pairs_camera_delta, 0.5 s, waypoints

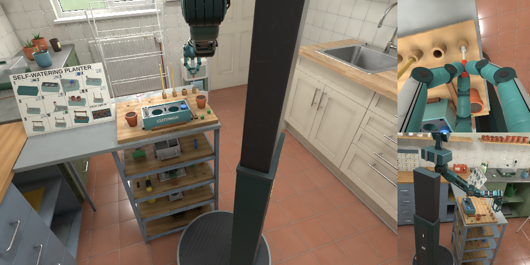R -32 -342 1285, 4 79 61, 90 24 -37, 4, tips 0 -9 152, 10 6 152, -10 6 152. Base. Camera 661, -4 -79 -61

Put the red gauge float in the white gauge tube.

position x=-30 y=-15 z=-63 rotation rx=-0.1 ry=+0.0 rz=+0.0 grip=-4 thumb thumb_x=+0 thumb_y=+10 thumb_z=-6 index index_x=-14 index_y=-8 index_z=-9 middle middle_x=+14 middle_y=-8 middle_z=-9 | base forward=+0 left=+0 turn_left=+0.0
